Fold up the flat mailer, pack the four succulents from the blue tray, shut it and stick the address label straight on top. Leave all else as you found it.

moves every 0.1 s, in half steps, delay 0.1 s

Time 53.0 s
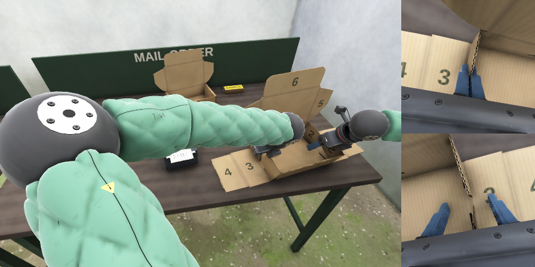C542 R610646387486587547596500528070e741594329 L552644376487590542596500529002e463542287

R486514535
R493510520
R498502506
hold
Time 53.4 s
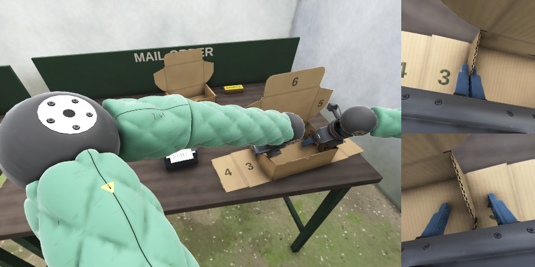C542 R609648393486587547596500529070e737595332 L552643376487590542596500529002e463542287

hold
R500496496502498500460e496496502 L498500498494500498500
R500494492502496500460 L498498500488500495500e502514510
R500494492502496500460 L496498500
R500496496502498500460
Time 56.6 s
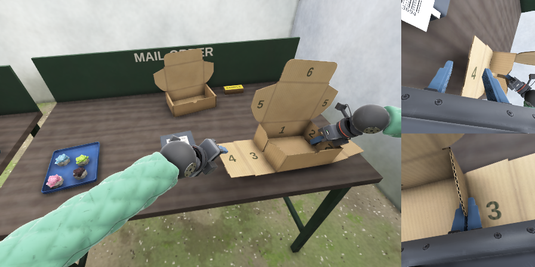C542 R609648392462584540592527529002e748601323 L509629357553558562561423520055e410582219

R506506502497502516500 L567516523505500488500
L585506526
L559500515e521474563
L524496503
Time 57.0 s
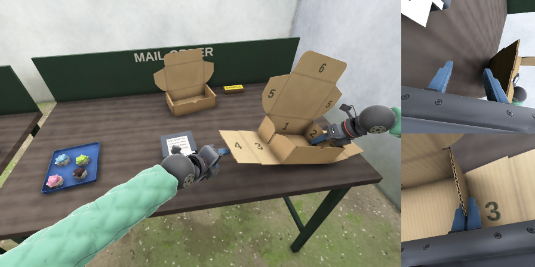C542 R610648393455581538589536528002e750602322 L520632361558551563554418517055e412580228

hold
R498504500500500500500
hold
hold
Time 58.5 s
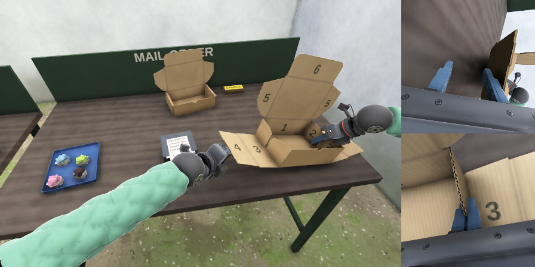C542 R610648393466585541593523530002e745599326 L524632362558551563554418517055e414577233

R496506498511500468500 L518500505
R498506498509500472500 L520498503500500498500
R500506498507500482500 L536496508502500496500
L551496514504500492500e518498551
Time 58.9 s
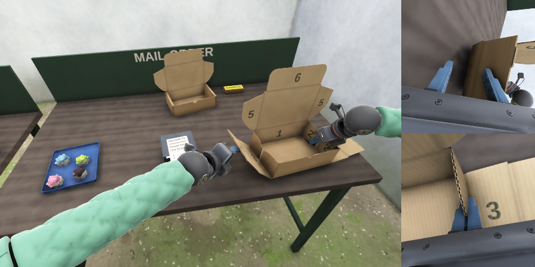C542 R609648392484587547595502531002e739596331 L528633364558551563553417517055e415577237

L569496519505500488500
L575496521505500488500
L577500521
L573502523498500506500
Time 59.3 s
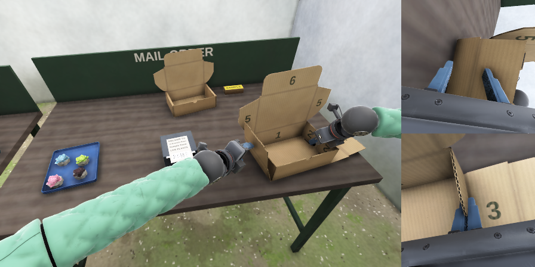C542 R609648392485587547595500530002e738595331 L542632368562544565547413515055e419583249

L565506519491500528500e554452590
L555508514484500551500e574400597
L544512510477500569500e596372602
L530518507473500581500e618362605
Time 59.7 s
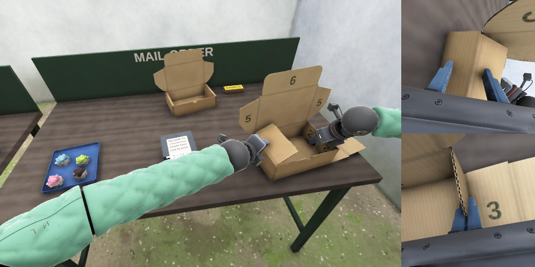C542 R609648393485587547595500530002e738595331 L553633372553558562561424520055e427574262

L512520503472500583500e630372598
L504522498475500581500e630408596
L496526496479500563500e599464580
L486530493484498541500e560496555
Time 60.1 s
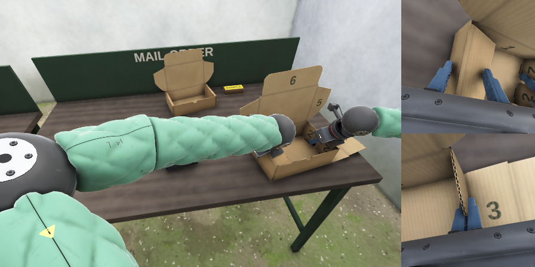C542 R609648393485587547595500530002e738595331 L558638373509587548592474529055e453548281

L476532491491498528500
L474530489495500518500
L480524489496500510500
L490518492
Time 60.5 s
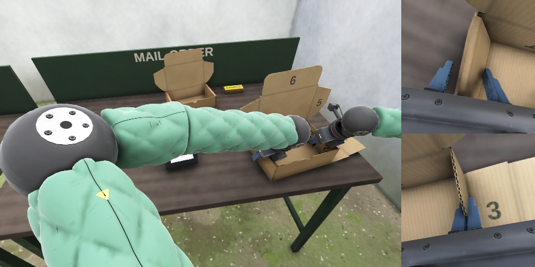C542 R609648393485587547595500530002e738595331 L554644372489590541595498531055e461547288

L496510494
hold
L498498498
hold
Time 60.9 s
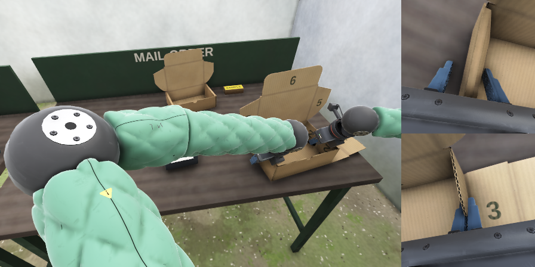C542 R609648393485587547595500531002e738595331 L553647371487591540595500531055e461548289

L498498498500500500460
L498498498500500500460
L498498498500500500460
L496498498500500502460
hold
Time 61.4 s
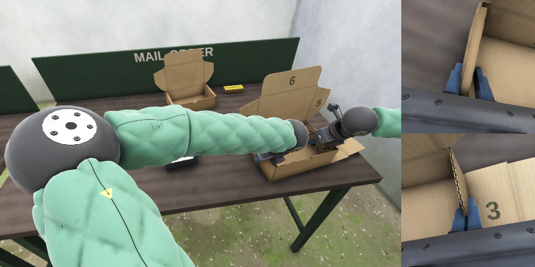C542 R609648392485587547595500531002e738595331 L553647371487591540595500531016e461548289

hold
hold
hold
hold
hold
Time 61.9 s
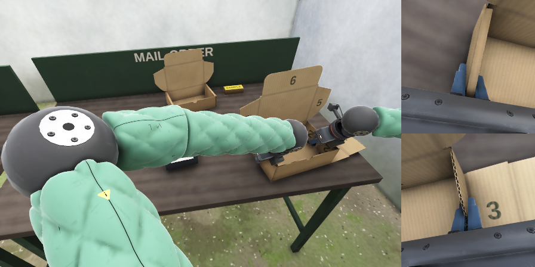C542 R609648392485587547595500531002e738595331 L553647371487591540595500531009e460548289

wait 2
R498504498502500500540
R498504496502500500540
R500504496502500500540
R500502498502500500540
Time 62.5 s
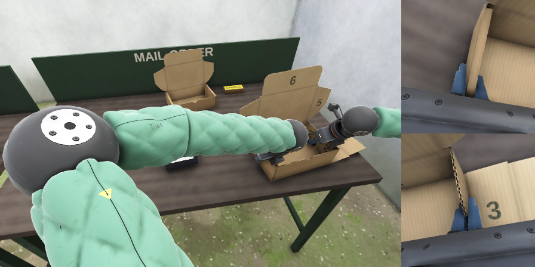C542 R609648392485587547595500531024e738595331 L553647371487591540595500530009e461547289

R500502498502500500521
R500494496
R503454486e502482498 L498504500
R505408474e508462492 L498508500502498500500
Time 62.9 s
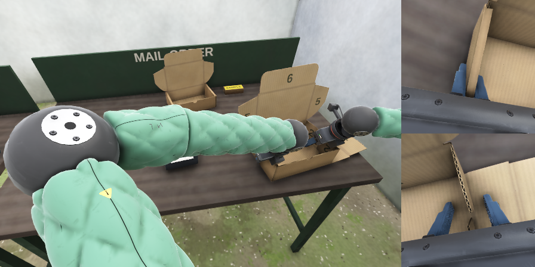C542 R609648392485587547595500530056e738595331 L553647371487591540595500530009e461547289

R509384468500500504500e513456487
R515388473495500512500e523470479
R544422496487498527500e560502453
R575454517480498545500
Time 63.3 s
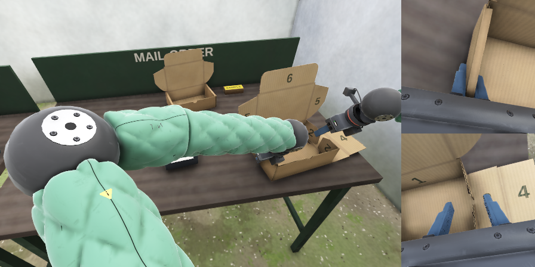C542 R612625387479587545595507531056e747587324 L553647371487591540595500531009e461548289

R597488534478498553500 L500508498502500494500
R602510542478498553500 L498508498505500488500
R600520546478498553500e571554421 L494508498507500480500
R598520548478498553500e557546430 L492508496509500472500
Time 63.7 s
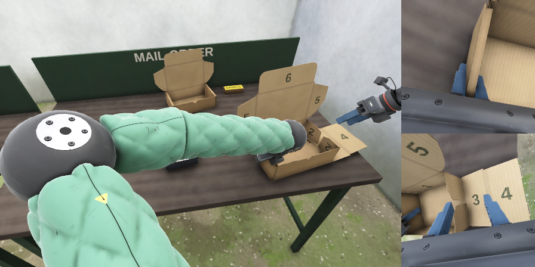C542 R630623393450581532586542528056e763596309 L553647371490591541595496531009e458549287

R598520546478498553500e543544442 L492508496511498468500
R590524542480498551500e528542459 L492508496511498468500
R537524520486498537500 L494508498509500474500
R476524493493500522500 L494508498507500480500e471536485
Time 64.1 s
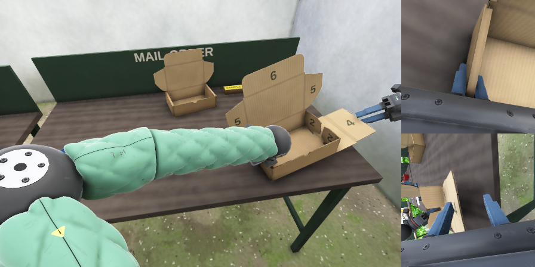C542 R653629404420557519560578519056e774606293 L552647371512587549591471530009e444560278

R429512477498500508500
R421504473 L496508498500500496500
R447498480 L498508498500500500500
hold
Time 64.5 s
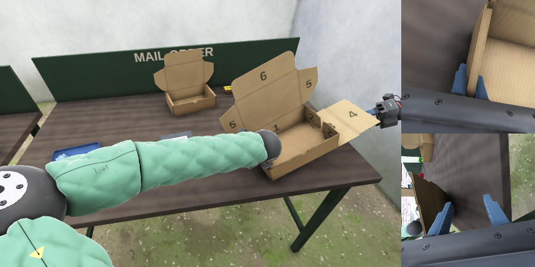C542 R642632401417552518555582517056e772607297 L552647371518584550589464529009e442561277

R498496496
hold
hold
hold
R492498498 L502508500495500514500
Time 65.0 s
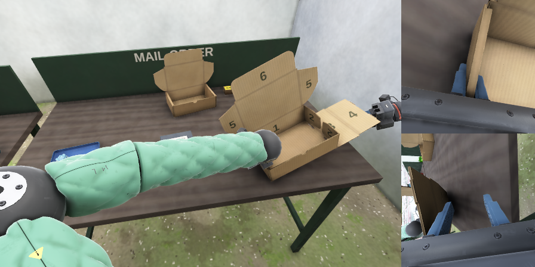C542 R640632400417552518555582517056e772608297 L552647371518585550589464528009e442561276

R486498495500500502500 L504508500491500528500
R486500493 L506508500489500534500e570458553
R486500493 L504508500488498536500
R484498493500500502500 L502508500491498532500
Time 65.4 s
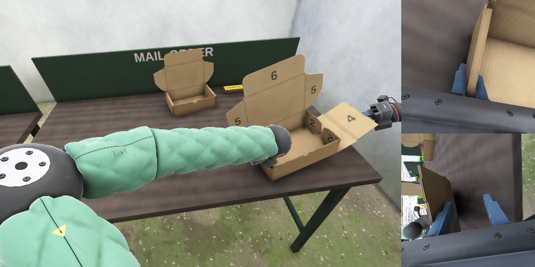C542 R638632399416551518554582517055e771608298 L553647371504589546593480530009e450554282

R478496493 L500508500493500526500
R465496486498500504500 L498508498495500516500
R447494480498500508500 L498508498498500508500
R433494475498500510500e477512529
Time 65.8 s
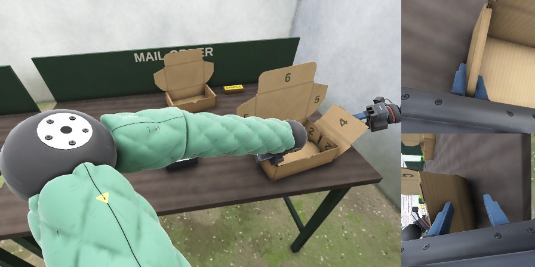C542 R633633398415550517553583516056e770609300 L553647371488591541595499531009e460548288

R425496473497500512500e471512535
R423498473e470504537
R427502475500498496500e466496543
R439504479507498472500e456484552
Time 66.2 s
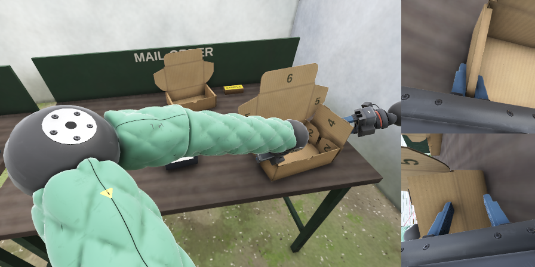C542 R618632393412544516547587515056e765610305 L553647371487591540595500531009e460548289

R449508482514500453500e452470556
R459514484521500437500
R472518489525500425500
R484518495528500417500
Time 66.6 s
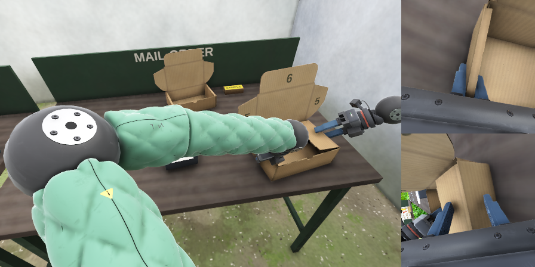C542 R607635389433571522574563524056e753599319 L553647371487591540595500531009e461548289

R490520498526500417497e407430574
R500524500521500433500
R510528502516502453496
R520532505509502470500
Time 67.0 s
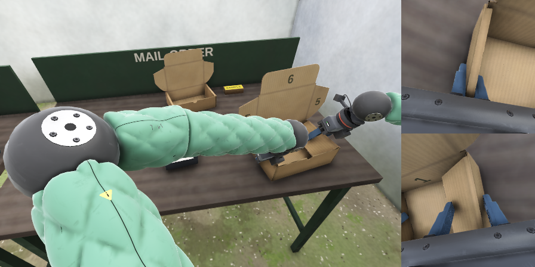C542 R605639389472589535594517531053e740589329 L553647371487591540595500531009e461548289

R524532505507500480503
R518526503
R510520498500500496500
R506510496
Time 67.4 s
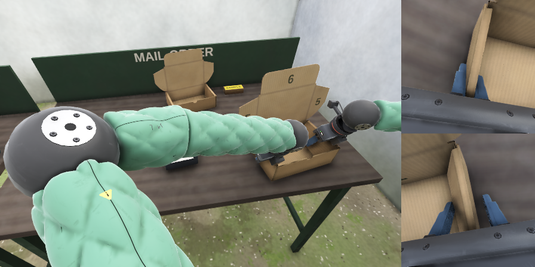C542 R609645390486591540595501531055e737588331 L553647371487591540595500531009e461548289

R502502496
hold
hold
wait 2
R498498500502500498460
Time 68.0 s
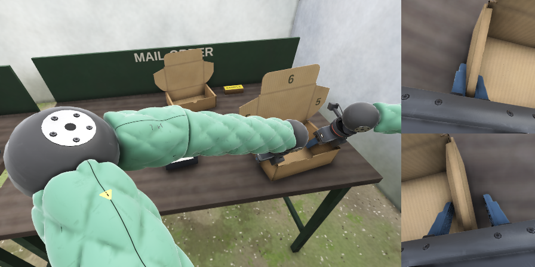C542 R610647390487591540595501531055e737589331 L553647371487591540595500531009e461548289

R498498500502500498460
R500496498500500500460
R502496498500500500460
R504498500500500498490
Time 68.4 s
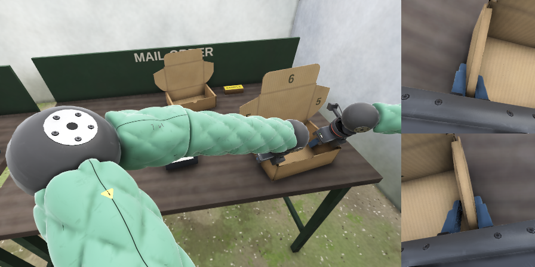C542 R610647390487591540595500530014e737589331 L554647371487591540595500531009e461548289

R494500498500500498495
R496500498500500500486
hold
hold
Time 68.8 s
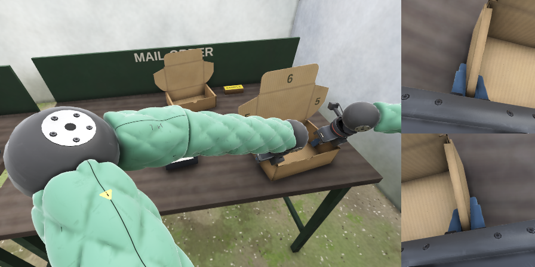C542 R610647390487591540595500530009e737589331 L553647371487591540595500531009e461548289

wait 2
R496508498500500500508 L500514500500500500508
R496516498e494504506 L500520500
R496524498 L500528500
R496530498502500500508 L498530500502500500508
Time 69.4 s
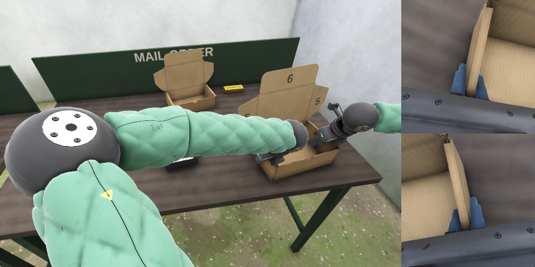C542 R610648390487591540595500531010e737588331 L553648371487591539595500531010e461548290

R496534498 L498534500
R496538500 L498538502
R496538500 Le507518514
R496534502 L498534504
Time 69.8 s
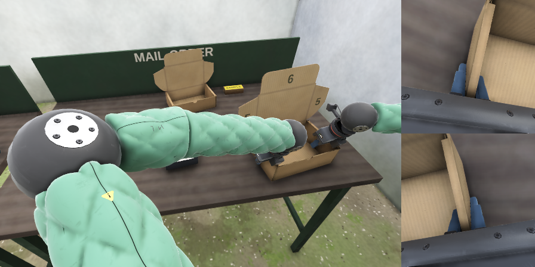C542 R610649389489592537595500530010e736589332 L553649371488592537595500531010e461549290

R496520502 L498520504
R494508502 L498508504
R494506502 L498506504
R494506502 L498506504
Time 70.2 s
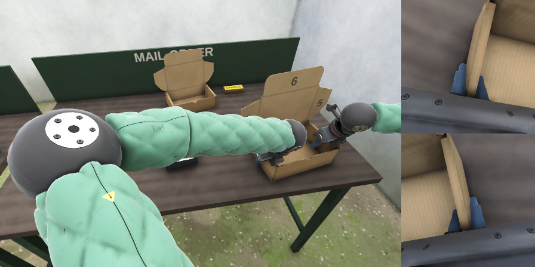C542 R610649389489592537595500530010e737589332 L553649371487592537595500531010e461549289

hold
hold
R496506500506500502540 L498506502506500500540
L498506500506500500540
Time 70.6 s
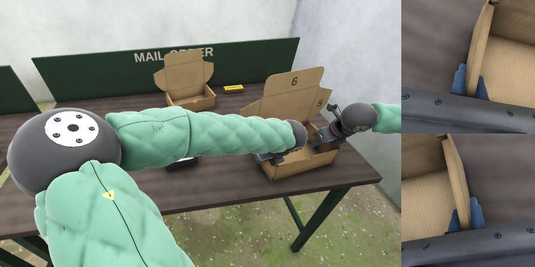C542 R610648389488592538595499530010e737589332 L553648371487591538595500531010e461549289

L498506500506500500540
L498508500504500500529
hold
R498504498 L498502498
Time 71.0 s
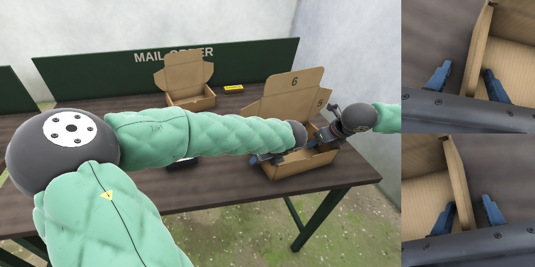C542 R610648389488591539595500530050e737589331 L553648371488591539595500531060e460549289

R500486490 L503478486e506488498
R503462478 L507444470e501470484
R507432466 L510404454e495454468
R512414460 L500386446e486450455
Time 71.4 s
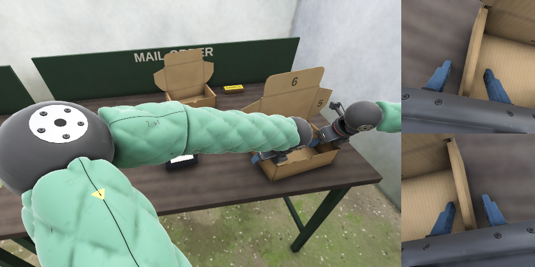C542 R611644387488591539595500530050e738588330 L554641368487591540595500531060e460545287

R516406465502496502500 L458400452e459468436
R517410479502488504500 L413432464e433496425
R524416499505464512500 L379466479e417522418
R531420517509442520500 L370486490e419536423
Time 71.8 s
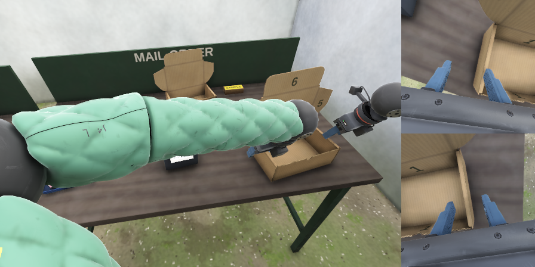C542 R614624381482590540593502538050e744581325 L543622358488590541595499530060e451537271

R543426532509434522500 L370496496e427542427
R544426538511430524500 L368496500e433544427
R542428540511430524500 L370500504496500500500e443546438
R540432540511432524500 L372502509492500498500e454544448
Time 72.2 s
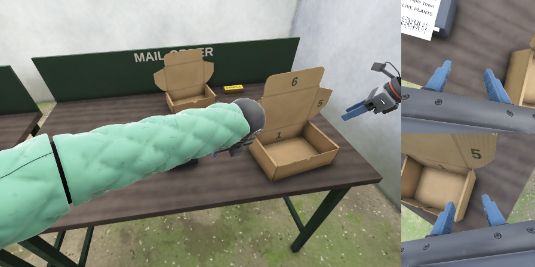C542 R624606389446580526557512581050e760587311 L511622359488591539595500530060e430547249

R530434547511434524500 L371502513490498498500e462540456
R522438557511432524500 L369504514488498497500e468538463
R501448566511430522500 L371504513488500497500e473536469
R481460575513430525500 L365502514490500498500e477534473
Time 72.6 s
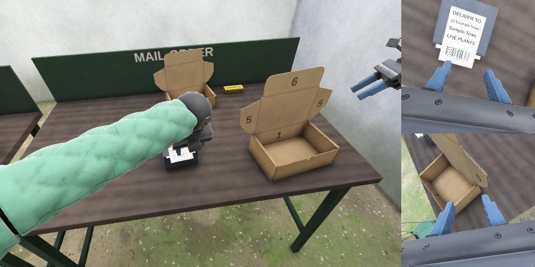C542 R629594402426567499509511599050e756592316 L484622362490594532595500531060e422555238

R469472569511438522500 L365500514490500498500e481532479
R470480555509448518500 L363500512488500497500e487526487
R467494527506468510500 L367500510490500498500e492520498
R458506496504488504500 L369498510490500498500e494524506
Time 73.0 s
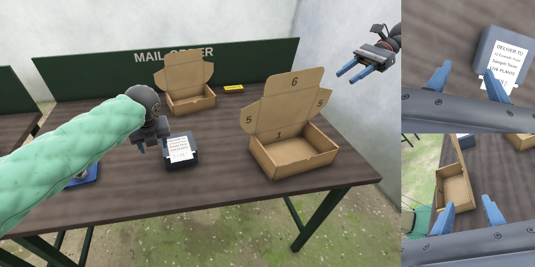C542 R623590414422558474471504596050e739595330 L455624366493597524595500530060e418560232

R443516478 L367498512490500498500e493540518
R427524473 L367500512488500497500
R419528473 L369502514488500497500
R417528472 L369502516490498498500e510512544
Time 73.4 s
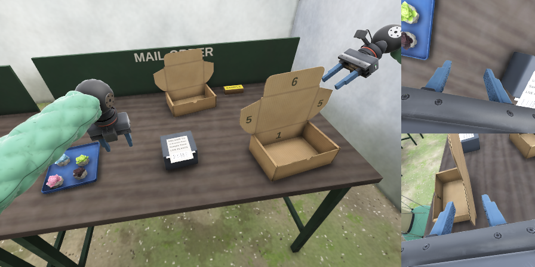C542 R608595409423558474470503595050e734598334 L425624368496599515595499530060e417567233

R431522475 L371500515490498498500e516506551
R443518478 L369496514490500498500e521504563
R469510485 L373496515490500500500e525512577
L369498516490500500500e532516591
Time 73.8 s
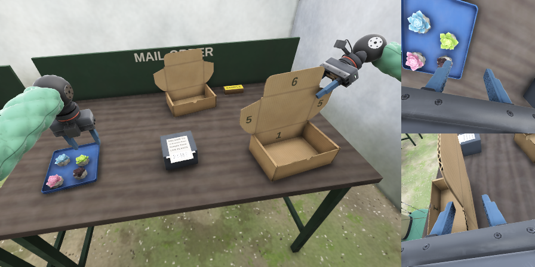C542 R595599405423558474470503595050e729599337 L396625372499600507595499530060e419568242

L375512515490500500500e540524604
L381524513490500500500e549534614
L418546509
L464562504498500502500
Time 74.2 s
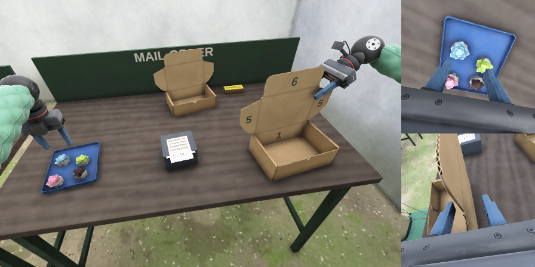C542 R595600405423558474470503595050e729599337 L373629375501600501595499530060e424572255

L494550500
hold
hold
hold
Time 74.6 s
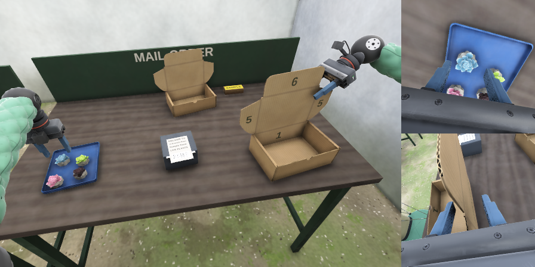C542 R595599405423558474470503595050e730599337 L371638375500600500595500530060e425577259

hold
hold
L502498498
R504498498
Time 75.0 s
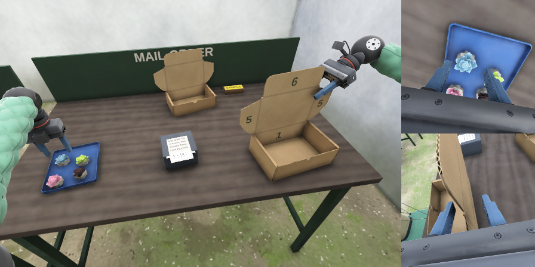C542 R595600405423558474470503595050e730599337 L371638375500600500595500530060e425577259

hold
hold
hold
L500508492500500500497
